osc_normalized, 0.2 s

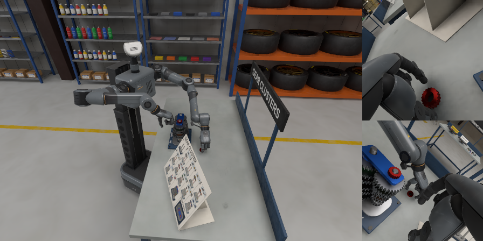R 472 -221 1110, 2 3 -100, 77 64 4, 31, tips 17 14 123, 26 79 125, 6 43 74, -13 40 66. L 672 -70 875, 0 -2 -100, -59 81 -2, 33, tips 16 -12 124, 27 -80 125, 6 -44 75, -13 -40 67. Base. Camera 1071 -1065 1881, -41 70 -58, 86 50 0

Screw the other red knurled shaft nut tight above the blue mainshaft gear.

[0.000, 0.000, 0.000, 0.000, 0.000, 0.000, 0.37, 0.000, 0.000, 0.000, 0.000, 0.000, 0.000, 0.000, 0.000, 0.000, 0.000, 0.000, 0.000, 0.000, -0.002, -0.053, 0.000, 0.000, 0.000, 0.32, 0.000, 0.000, 0.000, 0.000, 0.000, 0.000, 0.000, 0.000, 0.000, 0.000, 0.000, 0.000, 0.000, 0.000, 0.000]
